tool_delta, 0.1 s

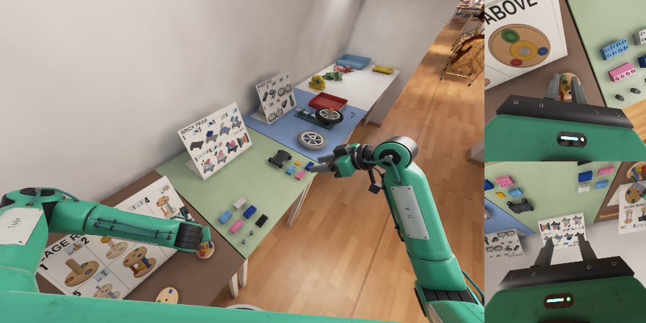R 252 435 418, -54 69 48, -67 -1 -74, 50. L -175 723 291, -8 93 36, 97 -1 24, 24. Base. Camera 1602, 0 71 70, 100 0 0

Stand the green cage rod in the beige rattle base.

R500500500500500500500 L500500500500500500500 B500500500
